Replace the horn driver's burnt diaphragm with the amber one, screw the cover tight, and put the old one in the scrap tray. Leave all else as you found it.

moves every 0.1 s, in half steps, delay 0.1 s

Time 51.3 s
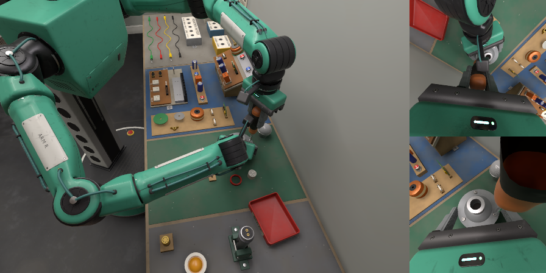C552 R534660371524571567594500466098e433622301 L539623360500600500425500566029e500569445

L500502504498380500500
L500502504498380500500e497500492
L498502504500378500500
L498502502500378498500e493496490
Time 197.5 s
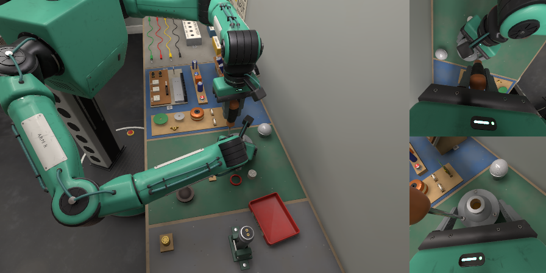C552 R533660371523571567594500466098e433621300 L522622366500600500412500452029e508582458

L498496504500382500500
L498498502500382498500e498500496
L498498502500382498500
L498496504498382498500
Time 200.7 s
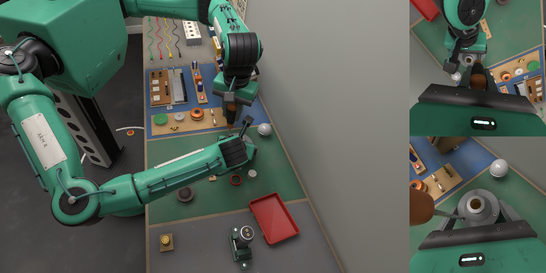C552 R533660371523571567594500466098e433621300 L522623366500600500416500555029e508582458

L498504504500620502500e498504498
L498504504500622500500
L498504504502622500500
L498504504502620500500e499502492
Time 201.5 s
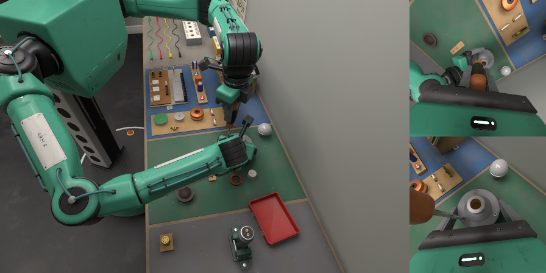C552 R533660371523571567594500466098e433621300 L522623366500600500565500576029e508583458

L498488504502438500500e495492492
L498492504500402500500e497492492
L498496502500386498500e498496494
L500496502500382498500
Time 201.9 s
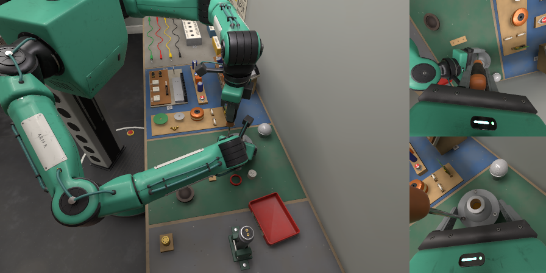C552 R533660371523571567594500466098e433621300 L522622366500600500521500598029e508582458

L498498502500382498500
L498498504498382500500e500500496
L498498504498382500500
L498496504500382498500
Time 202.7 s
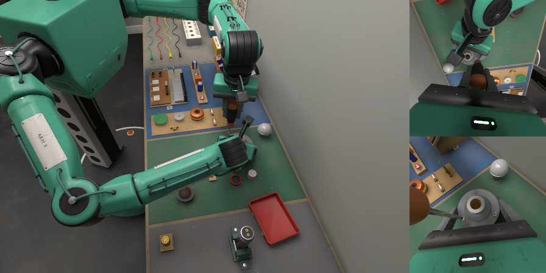C552 R533660371523571567594500466098e433621300 L522622366500600500400500504029e508582458

L498498504498382498500e500498500
L498498504498382498500
L500496504500382500500
L498498502500382500500e497502492
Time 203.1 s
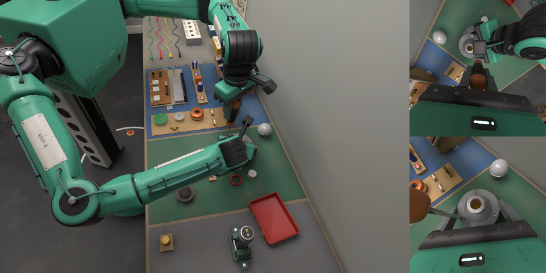C552 R533660371523571567594500467098e433621300 L522621366500600500440500420029e508581458

L498498502500382498500
L498498504500382498500e498494500
L498498504498382500500
L498496504498382498500
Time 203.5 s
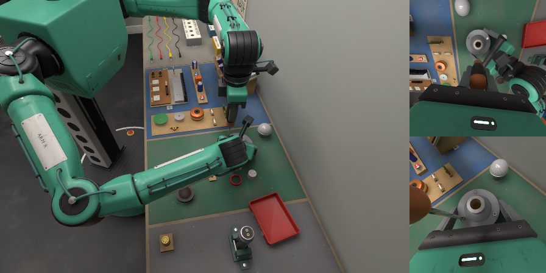C552 R533660371523571567594500467098e433621300 L522622366500600500512500401029e508581458

L498498504500382498500
L498498504500390500500e498496496
L498498502498430500500
hold
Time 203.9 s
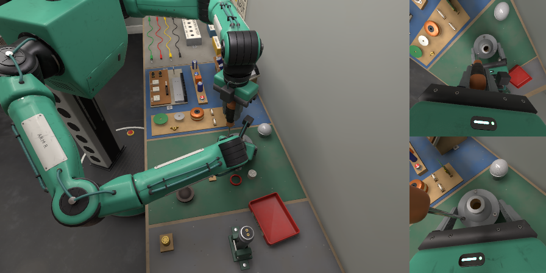C552 R533660371523571567594500467098e433621300 L522622366500600500580500440029e508581458

L498498504500496500500
hold
L498498502
L498500502
L498504504
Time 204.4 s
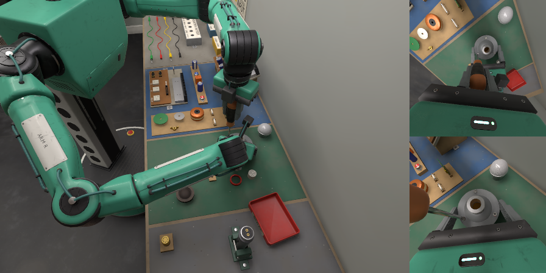C552 R533660371523571567594500467098e433621300 L522622366500600500583500444029e508580458

L498506504
L498506502500508500500
L498504504500544500500
L498502504500586500500
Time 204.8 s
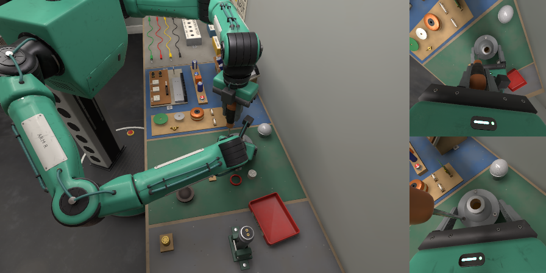C552 R533660371523571567594500467098e433621300 L522623366500600500581500442029e508581458

L498502504502606502500
L500502502502610502500e496502494
L498502504502612502500
L498502504500612502500
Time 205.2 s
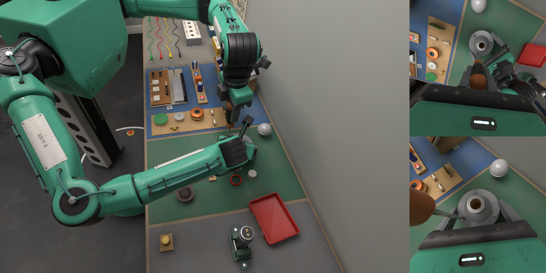C552 R533660371523571567594500467098e433622300 L522623366500600500526500403029e508581458

L498502504500612502500e500504496
L498502504500612502500
L498502504502612500500
L498502504502612500500
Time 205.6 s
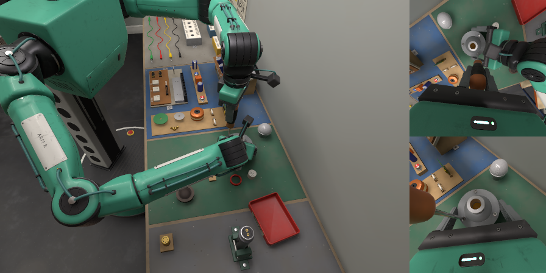C552 R533660371523571567594500466098e433621300 L522623366500600499439500421029e508582458

L498502504502612502500e497504492
L498502504502612502500
L498502504502614502500e497500492
L498502504502614502500
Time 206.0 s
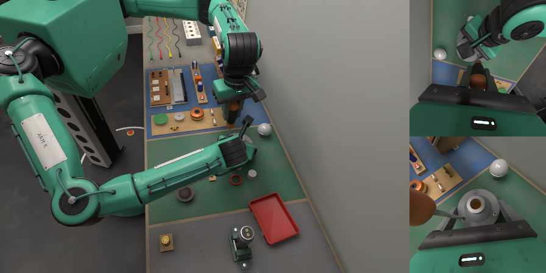C552 R533660371524571566594500466098e433621300 L522623366500600499402500479029e508582458

L498502504502614500500
L496502504500608500500
L498502504502570500500e496500498
L498502504502530500500
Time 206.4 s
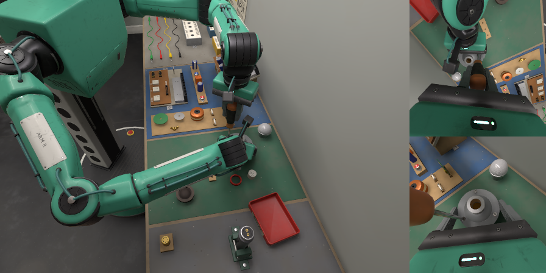C552 R533660371524571566594500466098e433621300 L522623366500600500416500555029e508583458

hold
hold
L498500504500492500500
L498496504500480500500
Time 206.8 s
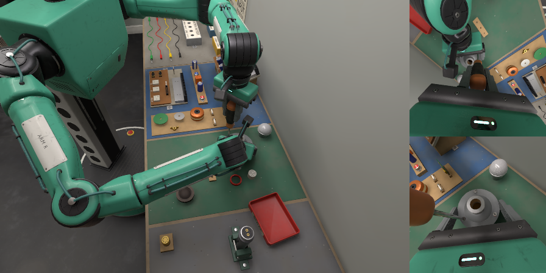C552 R533660371524571566594500465098e433622300 L522623366500600500423500564029e508582458

L498488504500482500500
L498480504500484500500
L498480506500452500500
L497488510500414500500e500492504
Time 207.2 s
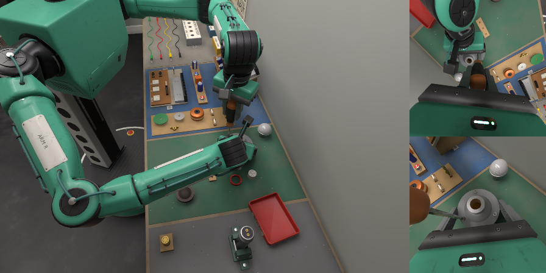C552 R533660371524571566594500466098e433622300 L522621366500600500416500554029e508581458

L497494516500394500500
L498494524500390500500
L500496530500390500500
L504496536500390500500e510500529
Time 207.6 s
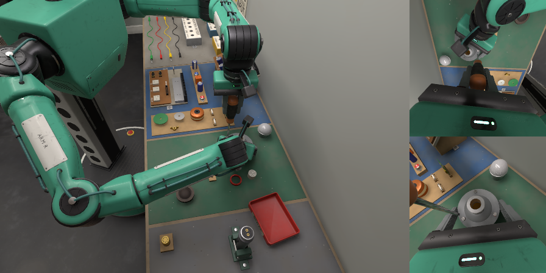C552 R533660371524571567594500466098e433622300 L522620369500600500401500486029e509580461

L513498537500390500500e510498529
L520496535500390498500e508498528
L528498530500390498500e506500522
L532496524500388498500e503500512
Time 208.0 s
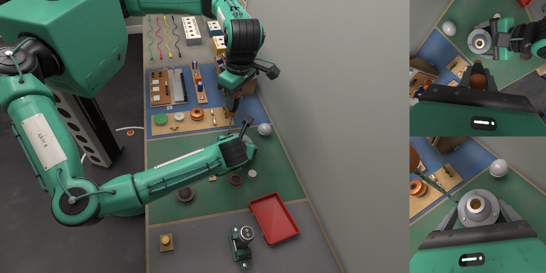C552 R533660371524571567594500466098e433621300 L525620376500600500441500419029e511580467

L533496514498388500500e500498504
L530496506498390500500
L528496502500390498500
L522498498500390498500
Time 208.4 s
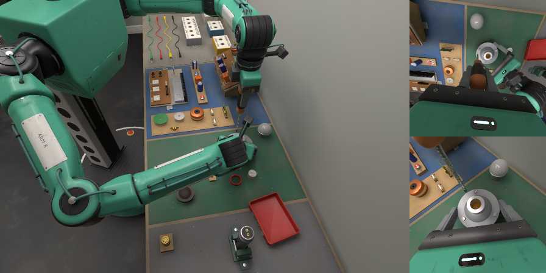C552 R533660371524571567594500466098e433621300 L532619379499600500519500402029e512579469

L514502497500390498500e495500488
L506506500500398498500e497500490
L502504502500436498500
L500502504498476500500
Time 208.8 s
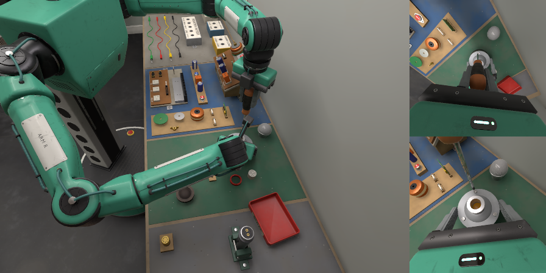C552 R533660371524571567594500466098e433621300 L536620378500600500583500444029e511579467

hold
L498498504500500500500
L498498502
L498502500
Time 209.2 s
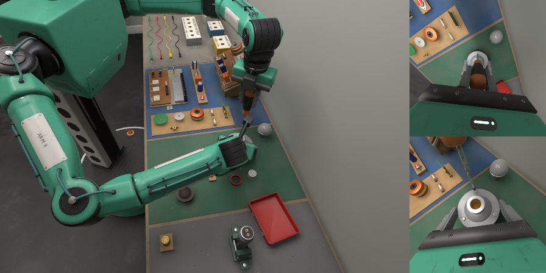C552 R533660371524571567594500466098e433621300 L536621378500600500589500454029e511580467

L500504502
L500506502
L498506502500508500500
L498504502500548500500
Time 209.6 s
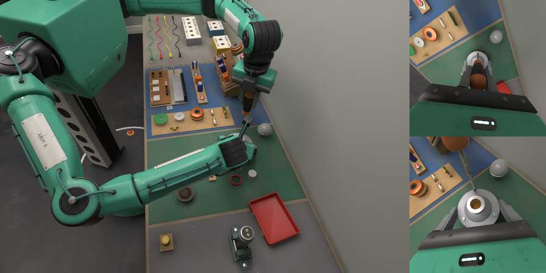C552 R533660371524571567594500466098e433621300 L536622378500600500589500453029e511580467

L498502504500592500500
L498502504500616502500e500504494
L500502504500622502500
L498502502500622502500e498502496
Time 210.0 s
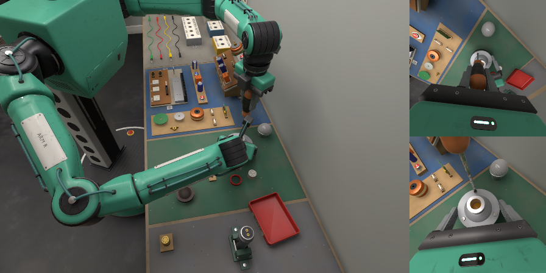C552 R533660371523571567594500466098e433621300 L536622378500600500541500409029e511581467

L498502502500622502500
L498502502500624500500
L498502504500624502500e500502494
L498502504500622502500
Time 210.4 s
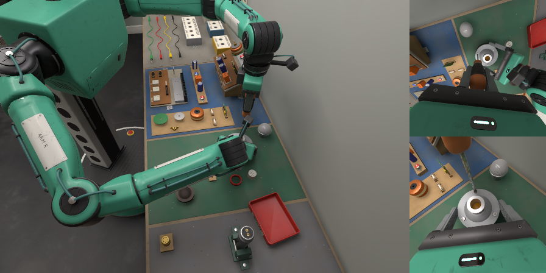C552 R533660371523571567594500466098e433621300 L536622377500600500454500411029e511581467

L498502504500622502500
L498502502500622500500e499502492
L498502502500622500500
L498502502500622500500
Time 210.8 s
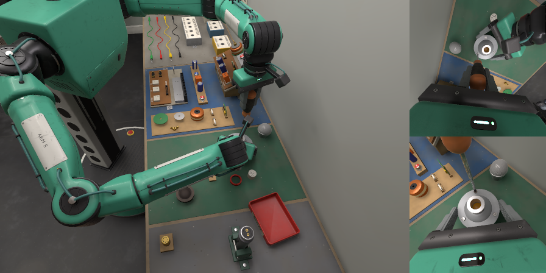C552 R533660371523571567594500466098e433621300 L536622377500600500402500479029e511581467

L498502504500622502500
L498502504500622502500e499500492
L498502504500622500500
L498502504500622500500
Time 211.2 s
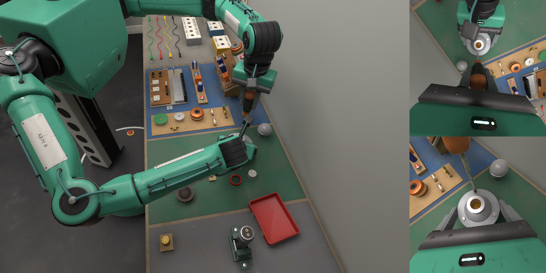C552 R533660371524571567594500466098e433621300 L536622377500600500416500554029e511581467

L498502504500622502500
L498502502502622502500e497502490
L498502502502622500500
L498502504500622500500
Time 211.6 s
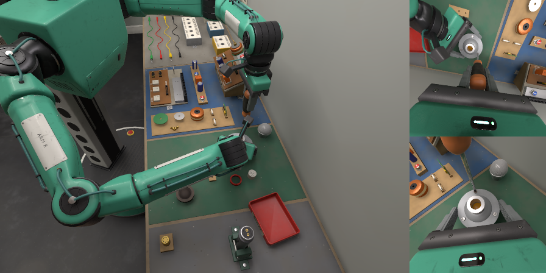C552 R533660371523571567594500466098e433621300 L536622377500600500489500599029e511582467

L498500504500612500500e498502500
L498494504500560500500
L498488504500496500500
L498486504500438500500
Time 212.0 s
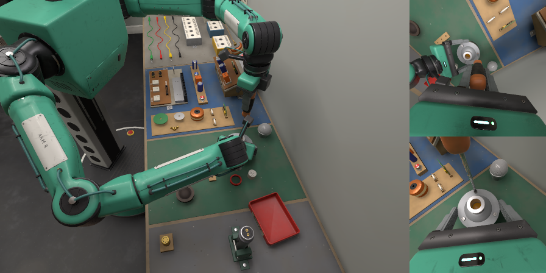C552 R533660371523571567594500466098e433622300 L536622377500600500555500583029e511581467

L498492504500402500500e498494496
L498498502500386500500
L498498502500382498500
L498498502500382498500
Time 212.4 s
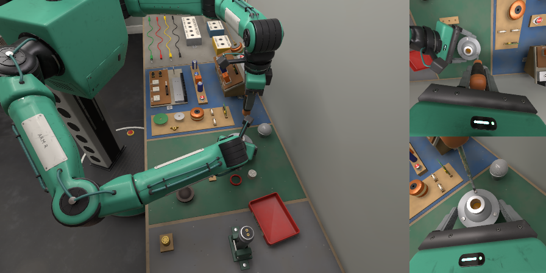C552 R533660371523571567594500466098e433621300 L536621377500600500487500599029e511581467

L498496504500382498500e500500494
L498498504500382500500
L498498504500382500500e498498496
L498498502500382500500
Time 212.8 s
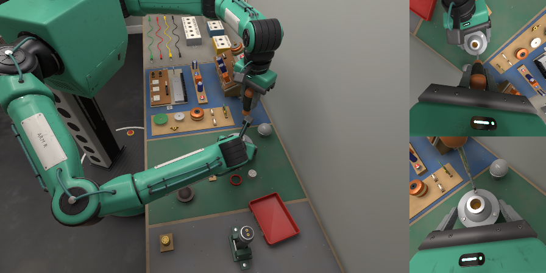C552 R533660371523571567594500467098e433621300 L536621378500600500423500563029e511581467

L498496502500382498500
L498498502500382498500e498500498
L498498504498382498500
L498496504498382498500e500496498
